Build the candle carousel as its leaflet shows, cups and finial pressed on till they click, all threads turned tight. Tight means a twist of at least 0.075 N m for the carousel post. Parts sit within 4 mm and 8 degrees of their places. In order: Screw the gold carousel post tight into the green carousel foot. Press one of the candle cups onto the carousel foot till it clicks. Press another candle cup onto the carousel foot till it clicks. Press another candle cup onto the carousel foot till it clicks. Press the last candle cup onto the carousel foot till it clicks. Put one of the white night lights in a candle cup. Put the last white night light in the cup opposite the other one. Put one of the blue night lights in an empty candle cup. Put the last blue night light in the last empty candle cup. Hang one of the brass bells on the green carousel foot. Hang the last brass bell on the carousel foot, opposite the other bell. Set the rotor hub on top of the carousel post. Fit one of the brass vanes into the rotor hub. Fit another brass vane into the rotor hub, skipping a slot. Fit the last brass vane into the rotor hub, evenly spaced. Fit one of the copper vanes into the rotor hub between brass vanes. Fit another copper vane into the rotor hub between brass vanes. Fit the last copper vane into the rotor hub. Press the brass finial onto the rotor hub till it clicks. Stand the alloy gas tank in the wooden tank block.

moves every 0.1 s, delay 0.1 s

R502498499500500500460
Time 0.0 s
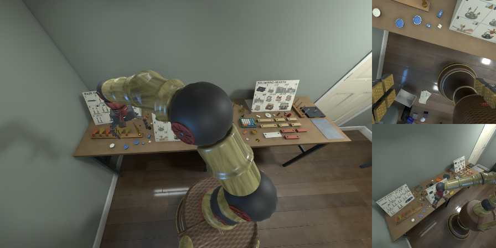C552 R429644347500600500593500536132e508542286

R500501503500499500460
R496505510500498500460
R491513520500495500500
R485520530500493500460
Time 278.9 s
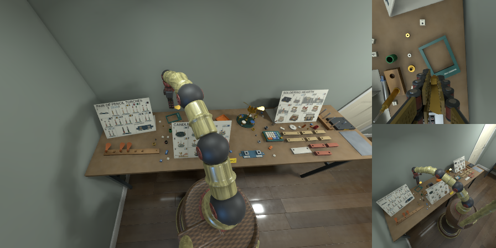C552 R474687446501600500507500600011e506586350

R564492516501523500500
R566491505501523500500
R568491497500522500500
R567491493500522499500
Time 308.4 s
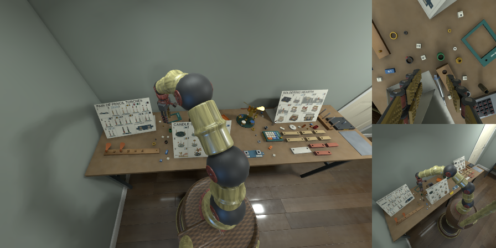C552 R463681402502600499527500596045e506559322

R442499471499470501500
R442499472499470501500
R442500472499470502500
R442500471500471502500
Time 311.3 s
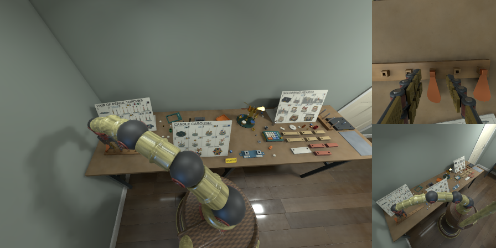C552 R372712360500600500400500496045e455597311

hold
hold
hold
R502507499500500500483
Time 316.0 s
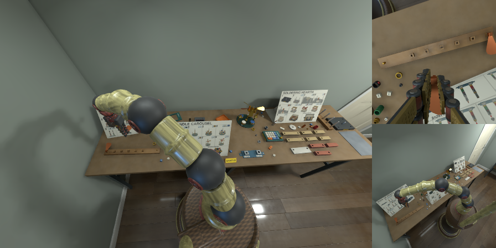C552 R399678370500600502403499522011e477567310

R562497525500517499500
R563496526500517499500
R563497526500517499500
R562496526500518500500
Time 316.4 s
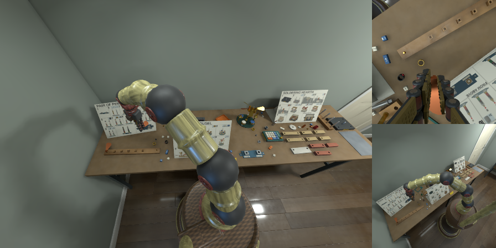C552 R424677381501600502411500545011e490560313

R562497525500518499500
R563497525500517499500
R562497526501517499500
R562496526501517500500
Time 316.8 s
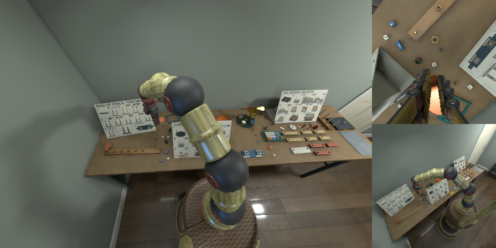C552 R450677392501600501425500566011e502556316

R562496526500517499500
R563497525500517499500
R562497526500517499500
R562496525501517500500
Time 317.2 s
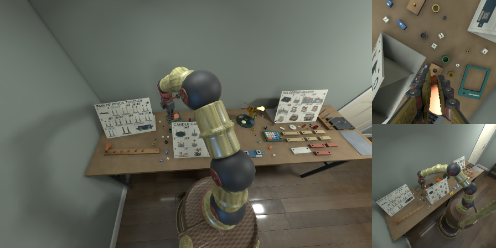C552 R475676403501600501444500583011e513555319

R562496525501517500500
R563497522501517499500
R564497520500517499500
R565497516500517499500
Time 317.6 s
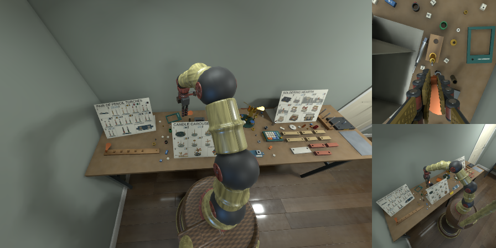C552 R501675413500600501466500594011e523555323

R566497512500517499500
R566497508500517499500
R566496508501517500500
R566497508501517500500
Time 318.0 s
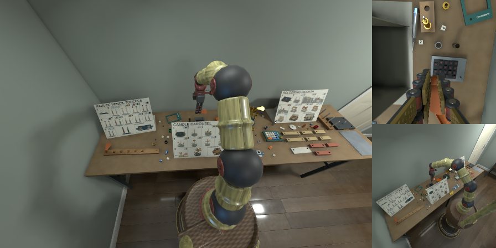C552 R528675418501600500490500600011e534555326

R566497508500517499500
R565497508500517499500
R565497508500517499500
R565497507500517499500
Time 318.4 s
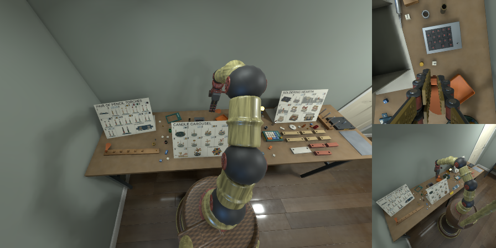C552 R555674422500600500515500599011e546557329

R565497507500517499500
R564497507501517499500
R564497507501517499500
R565496507500517499500
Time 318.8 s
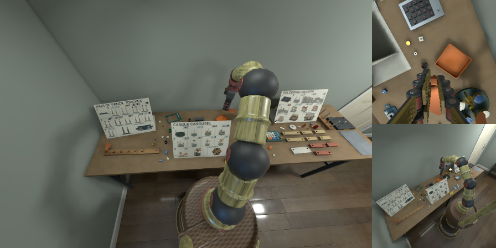C552 R582674425500600500539500592011e558562333

R565497507500517499500
R565498507500517499500
R564497508501517499500
R564496508501517499500
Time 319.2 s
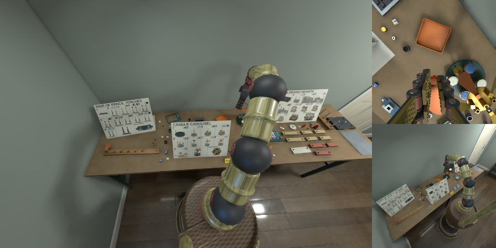C552 R610673429499600499561501580011e571570337

R563497507501516499500
R558498506501515499500
R550499505501514499500
R536503503500511499500
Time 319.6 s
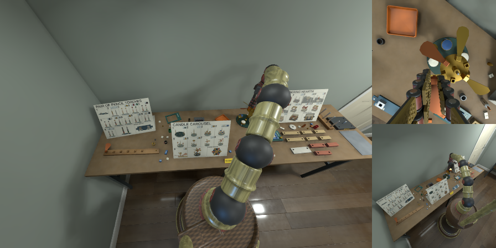C552 R636673432499600500577501563011e585583342

R523508502500509499500
R511511501500506499500
R504509499501504499500
R500506498501502500500
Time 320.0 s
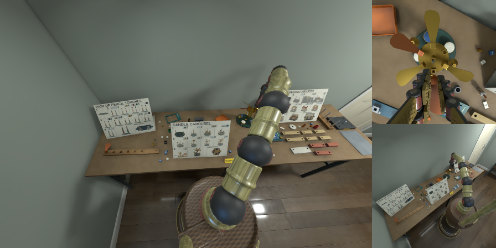C552 R647676434500600500585501552011e591593345

R499502498501502500500
R499501498500501500500
R499500498
hold
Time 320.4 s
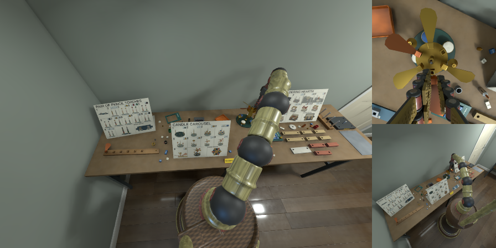C552 R648679434500600500587500549011e592593346

hold
R499497498
hold
R498498498
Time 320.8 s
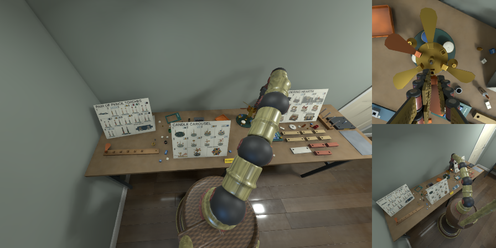C552 R648679434500600500587500550011e592593345

R497498497
hold
hold
hold
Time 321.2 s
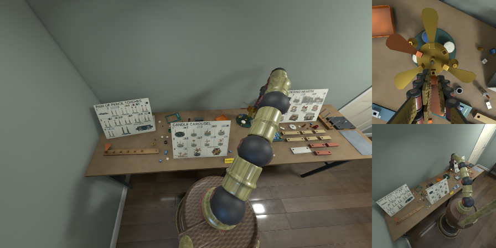C552 R647679433500600500587500550011e591593345

R499503498499500500500
R498508498498500500500
R498510498
R499505499499501500500
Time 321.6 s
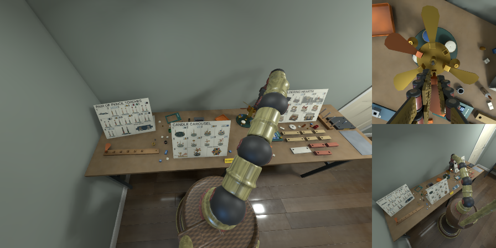C552 R647682433500600498587501550011e592595346

R499500498
hold
hold
R499498498
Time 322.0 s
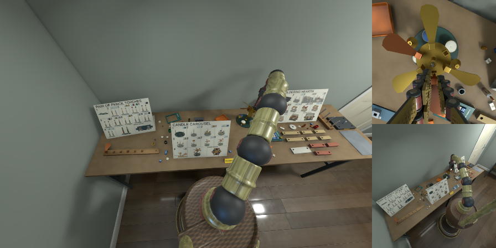C552 R647683433499600498587502549011e592596347

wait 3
R499498498
hold
hold
R499499498
hold
R499500498
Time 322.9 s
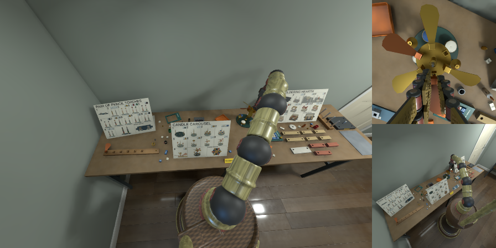C552 R647683433499600498587502549011e592596347

R499501498
R499503497
R499504498
R499503498
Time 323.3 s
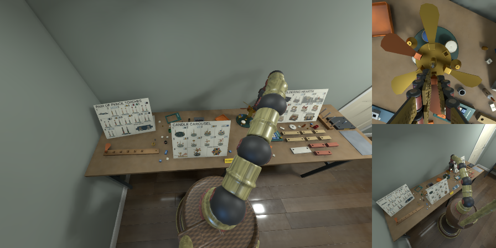C552 R647685433499600498587502549011e592597347

R499503498
R499503498
R499503498
R499503498
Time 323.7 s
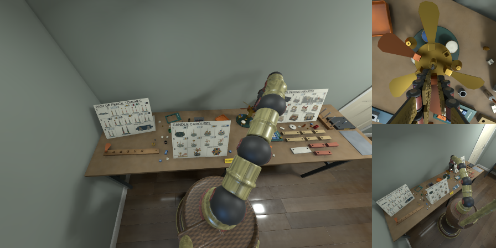C552 R647687433499600498587502549011e592598347

R499503498
R499498498
hold
hold
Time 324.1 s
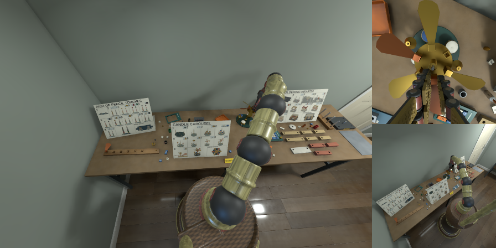C552 R647688434500600498587501549011e592598348

hold
hold
hold
R499498498500500500510
R499498498500500501504
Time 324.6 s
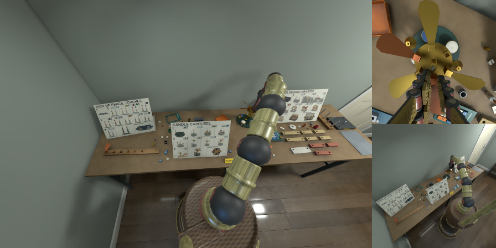C552 R647688433499600498587502549011e592598347

hold
hold
hold
R499493498
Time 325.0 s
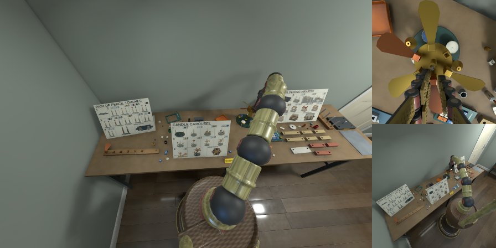C552 R647688433499600498587502549015e592598347

R499484498501500500530
R494470498501499499500
R485458498500498499500
R468463499500493500500
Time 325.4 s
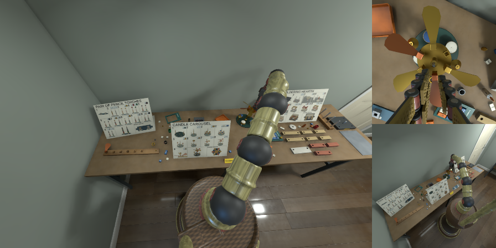C552 R645680433499600498587501550016e591595346

R450479501500487500500
R437496501500483500500
R434502502500483500500
R435505501500483501500
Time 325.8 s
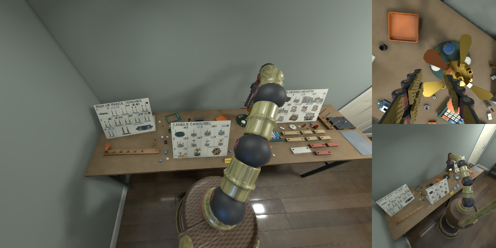C552 R625673435500600499576501565045e581582344

R436505501500483501500
R435505500500483501500
R434505500500484501500
R435505501500484500500
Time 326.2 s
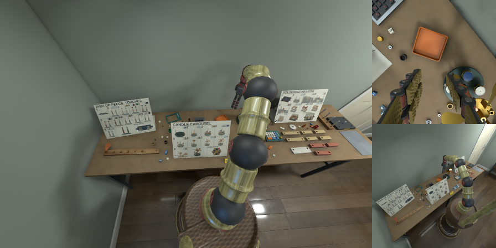C552 R598676436500600499558501582045e567574342

R435505501500484500500
R435505501501483501500
R435505501501483501500
R436505501500484501500
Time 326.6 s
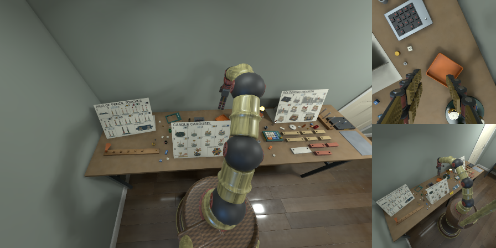C552 R571679437501600499537500593045e555570342

R435505502500484501500
R435506501500483501500
R435506501501483501500
R435506501501484501500
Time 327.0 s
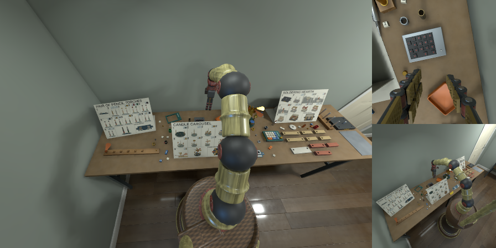C552 R545682438501600499513501599045e543569342

R435506501500484501500
R435506500500484500500
R435505500501483500500
R436505497501483501500
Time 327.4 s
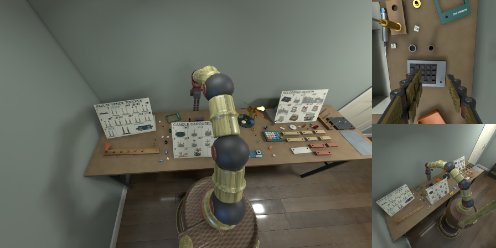C552 R518686439501600500490500599045e530572344

R437506492500483501500
R438506485500483501500
R439505478501483501500
R442505472501484501500
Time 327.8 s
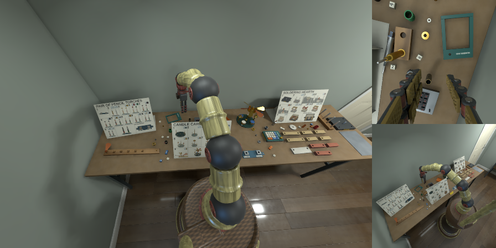C552 R491689435501600500465500594045e518574343

R444505469500484501500
R444505468500484501500
R444507468500483501500
R444507468499483501500
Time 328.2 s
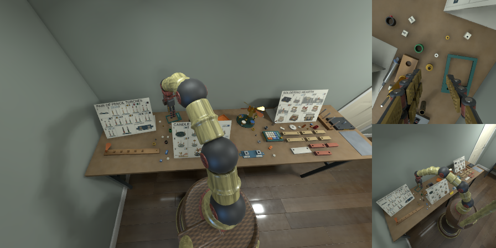C552 R467692423501600501444499583045e506573338

R445506469499484501500
R445505469500484501500
R445506469500483501500
R445506468500483501500
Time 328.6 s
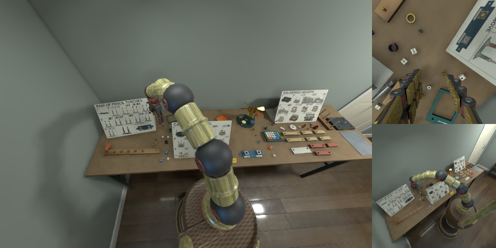C552 R443695410501600501426500567045e495574333

R445506469499484501500
R445505469499484501500
R445506469500484501500
R445505468500483501500
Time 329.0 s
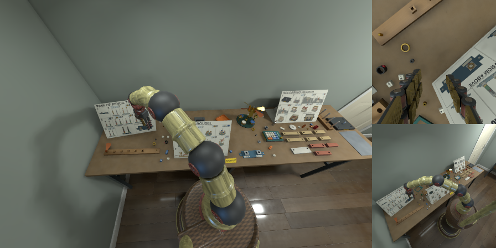C552 R420698398501600500412501548045e483579328

R445505468500483501500
R445506469500484501500
R445506469500484501500
R445505470500484501500
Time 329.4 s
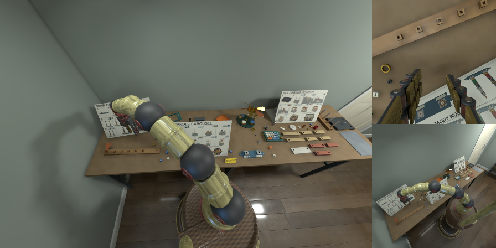C552 R396701385501600501403501525045e470586323

R447505470500484501500
R454505473500486501500
R462504477500488501500
R473502484499492502500
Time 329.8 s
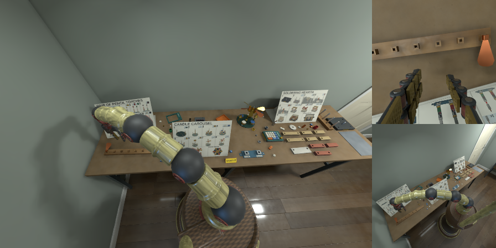C552 R375704374501600501400501503045e458597318

R483500489499495502500
R492499494500497501500
hold
R501498499
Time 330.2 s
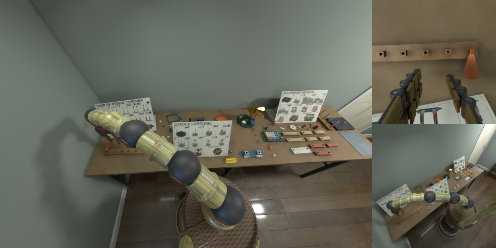C552 R368705370500600500400500496045e453602316

hold
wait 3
R504498500
hold
hold
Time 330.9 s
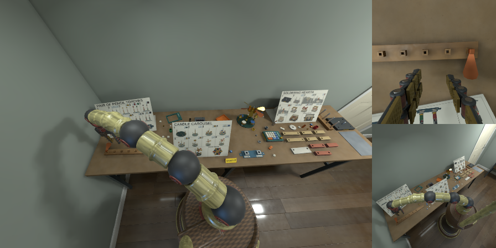C552 R368705370500600500400500496045e453603316

R502497499
hold
hold
B500504500
B499513500
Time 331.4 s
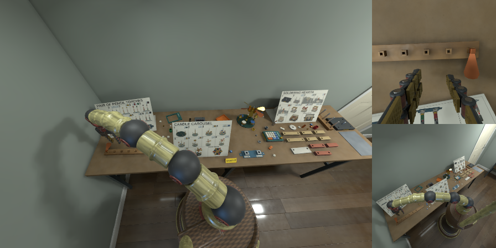C552 R368705370500600500400500496045e454602316

B498526500
B498536500
B497543500
B497544500
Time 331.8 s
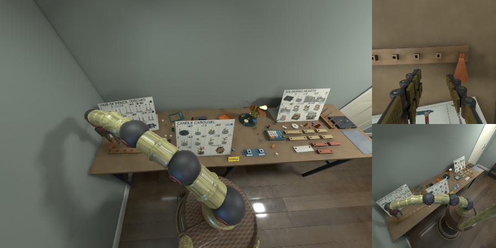C552 R367705369500600500400500496045e451603315

B497540500
B498531500
B499518500
hold
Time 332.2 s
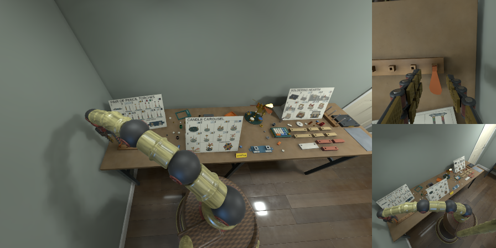C552 R370705371500600501400500496045e456602317

hold
hold
hold
hold
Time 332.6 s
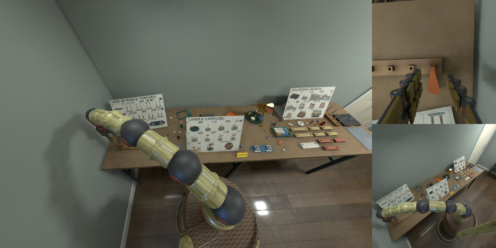C552 R369705370500600500400500496045e453602316

hold
hold
hold
R504502500
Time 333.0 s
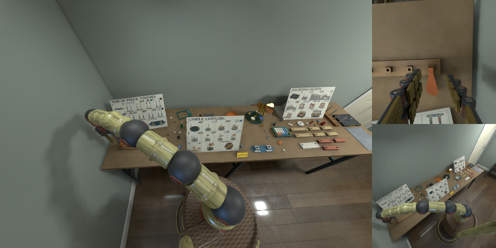C552 R368705370500600500400500496045e454602316

R505507500
R505511500
R503510499
R502508499
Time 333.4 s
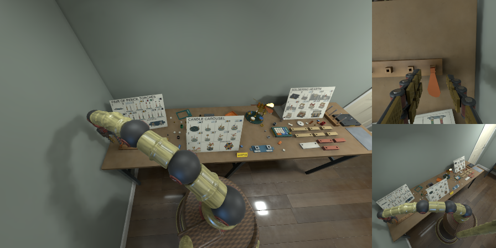C552 R369708370500600500400500496045e454603316

R502505499
R502503499
R502501499
hold
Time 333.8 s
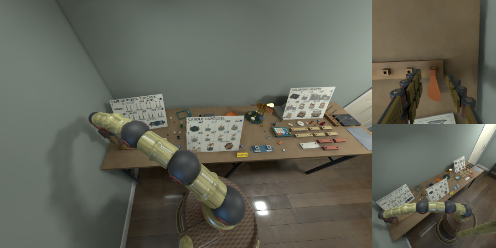C552 R369712370500600500400500496045e453605317

hold
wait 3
R501498499
hold
hold
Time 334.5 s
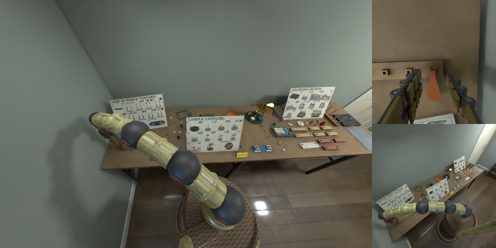C552 R369712370500600500400500496045e453605317

R502497499
hold
R502499499500500500483
R503506498
R505513497499500500500
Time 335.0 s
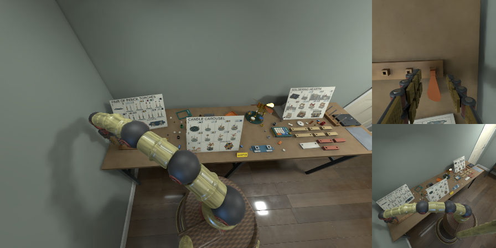C552 R369712370500600500400500496045e453605317

R504517497
R503517499
R502512499
R502506499
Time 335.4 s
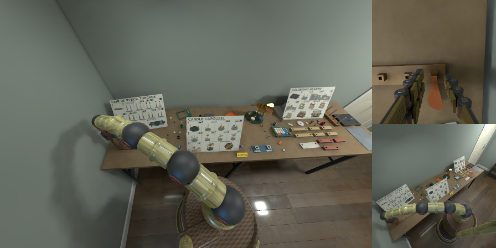C552 R370719370500600499400500496033e452609317

R502500499
hold
hold
hold
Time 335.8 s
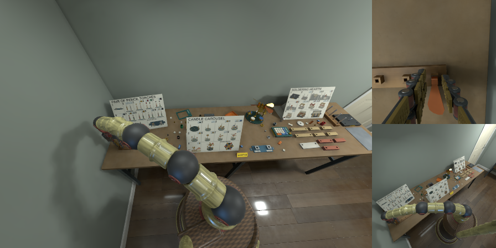C552 R370721370500600499400500496028e452610318

R501498499
R501499500500500500480
hold
hold
hold
